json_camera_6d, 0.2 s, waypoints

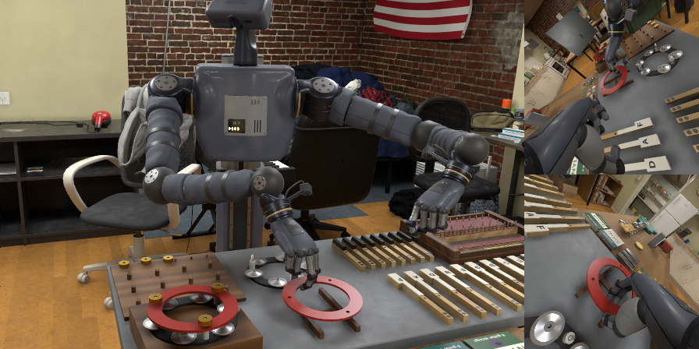R 83 229 1172, -3 96 27, 62 23 -75, 21, tips 15 30 124, 23 66 125, 5 66 125, -10 42 57, -22 42 51. L 370 140 1218, -3 96 27, 82 -13 56, 31, tips 16 -15 107, 16 -79 108, 6 -44 74, -9 -40 66, -21 -39 59. Base. Camera 584, 3 -96 -27
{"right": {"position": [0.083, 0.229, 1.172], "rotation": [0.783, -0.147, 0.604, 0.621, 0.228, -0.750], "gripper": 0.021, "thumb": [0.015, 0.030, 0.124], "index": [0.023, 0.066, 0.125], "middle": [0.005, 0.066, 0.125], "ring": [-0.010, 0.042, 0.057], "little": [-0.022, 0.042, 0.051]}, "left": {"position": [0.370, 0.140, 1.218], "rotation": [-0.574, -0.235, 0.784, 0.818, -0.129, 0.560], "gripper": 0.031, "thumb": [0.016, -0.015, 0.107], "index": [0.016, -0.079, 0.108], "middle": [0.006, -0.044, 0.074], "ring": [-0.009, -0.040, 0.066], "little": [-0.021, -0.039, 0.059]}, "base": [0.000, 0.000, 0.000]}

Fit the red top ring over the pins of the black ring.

{"right": {"position": [0.080, 0.210, 1.174], "rotation": [0.788, -0.145, 0.598, 0.614, 0.230, -0.755], "gripper": 0.006, "thumb": [0.019, 0.064, 0.109], "index": [0.021, 0.048, 0.118], "middle": [0.005, 0.048, 0.117], "ring": [-0.011, 0.042, 0.056], "little": [-0.022, 0.042, 0.051]}, "left": {"position": [0.370, 0.140, 1.218], "rotation": [-0.574, -0.235, 0.785, 0.818, -0.129, 0.560], "gripper": 0.031, "thumb": [0.016, -0.015, 0.107], "index": [0.015, -0.079, 0.108], "middle": [0.006, -0.043, 0.073], "ring": [-0.009, -0.040, 0.066], "little": [-0.021, -0.039, 0.060]}, "base": [0.000, 0.000, 0.000]}
